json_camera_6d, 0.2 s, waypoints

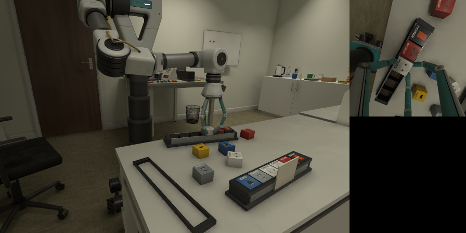R 149 58 780, -1 95 30, 27 29 -92, 43, tips 0 -42 200, 17 11 200, -18 11 199. Camera 337, 2 -96 -29
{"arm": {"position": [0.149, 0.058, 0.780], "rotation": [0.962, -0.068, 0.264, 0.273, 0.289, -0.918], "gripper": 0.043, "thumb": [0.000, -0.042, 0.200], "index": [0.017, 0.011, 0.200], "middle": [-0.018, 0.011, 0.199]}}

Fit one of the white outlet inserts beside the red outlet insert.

{"arm": {"position": [0.148, 0.065, 0.782], "rotation": [0.963, -0.073, 0.261, 0.271, 0.290, -0.918], "gripper": 0.028, "thumb": [0.000, -0.033, 0.199], "index": [0.017, 0.007, 0.200], "middle": [-0.017, 0.004, 0.198]}}
